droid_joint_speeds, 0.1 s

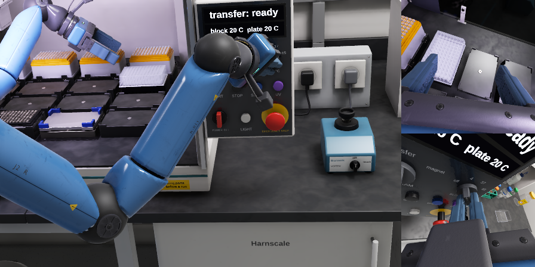R joints 9 33 105 28 -75 -69, 735 -216 247, 86 32 -39, 51 -51 70, 10. L joints 26 39 85 43 -91 133, 711 352 159, 65 -45 -62, -57 -82 0, 94. Torso joints 637. Camera -41 -1005 655, 54 72 -44, 77 -63 -8

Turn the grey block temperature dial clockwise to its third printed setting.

[0.06, 0.20, -0.16, 0.18, -0.38, 0.55, 1.00, 0.01, 0.00, 0.00, 0.01, 0.00, 0.00, 0.00, 0.000]
